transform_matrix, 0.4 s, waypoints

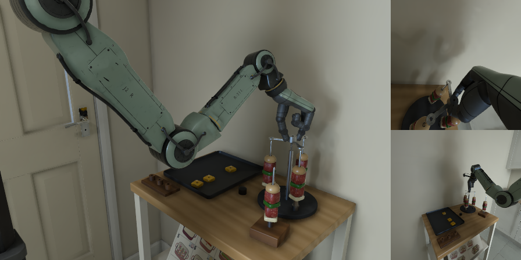R 721 -128 244, 2 -1 -100, 79 -62 2, 11, tips 20 34 148, 21 74 150, 8 54 76, -14 51 67. Base. Camera -153 -614 584, 65 69 -32, 73 -69 -1
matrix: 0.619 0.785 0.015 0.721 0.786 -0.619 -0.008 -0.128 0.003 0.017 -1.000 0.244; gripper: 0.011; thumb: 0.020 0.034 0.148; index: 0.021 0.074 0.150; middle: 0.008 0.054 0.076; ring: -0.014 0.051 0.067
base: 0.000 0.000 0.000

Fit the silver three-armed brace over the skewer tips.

matrix: 0.619 0.785 0.012 0.720 0.785 -0.619 -0.008 -0.127 0.002 0.014 -1.000 0.239; gripper: 0.000; thumb: 0.022 0.045 0.145; index: 0.023 0.063 0.147; ring: -0.014 0.051 0.068
base: 0.000 0.000 -0.001
